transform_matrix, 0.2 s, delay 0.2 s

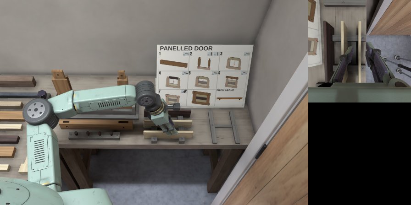R 570 -428 97, -8 -42 -90, -98 18 1, 34. Base. Camera 2 -228 1078, 58 -13 -81, -18 -98 2
matrix: -0.162 -0.983 -0.082 0.570 -0.890 0.181 -0.418 -0.428 0.426 0.005 -0.905 0.097; gripper: 0.034
base: 0.000 0.000 0.000

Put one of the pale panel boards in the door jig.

matrix: -0.162 -0.983 -0.083 0.569 -0.890 0.182 -0.418 -0.431 0.426 0.006 -0.905 0.089
